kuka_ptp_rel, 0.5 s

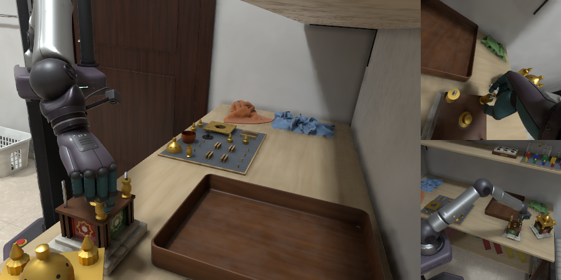R joints 0 60 -10 64 46 27 -53, 761 -7 145, 0 0 -100, 97 26 0, 18, tips 15 24 124, 15 70 126, 6 44 74, -10 41 65, -22 40 59. Torso joints 736. Camera 1263 -113 472, -77 52 -37, 53 84 8

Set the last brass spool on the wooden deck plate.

PTP_REL {A1 -4.29, A2 -8.62, A3 -4.83, A4 3.75, A5 -1.73, A6 5.45, A7 4.15}
GRIP(17.5)
SET_middle({middle_x -0.2, middle_y -0.2, middle_z 0.9})
SET_ring({ring_x 0.0, ring_y -1.0, ring_z 0.5})
SET_torso({t1 -0.9})
